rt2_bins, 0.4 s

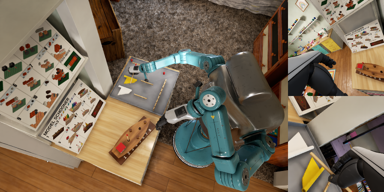R 497 -529 108, 3 -34 -94, 89 -42 18, 2, tips 15 37 124, 21 54 125, 4 54 126. L 448 70 571, 0 0 -100, -100 0 0, 96, tips 15 12 123, 21 -106 124, 4 -106 125. Base. Camera 622 282 1273, -12 -45 -88, -97 26 0

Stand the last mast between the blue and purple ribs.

0 135 183 141 77 133 157 255 128 128 128 128 128 128 128 128 128 128 128 128 128 128 128 0 128 128 128 128 128 128 128 128 128 128 128 128
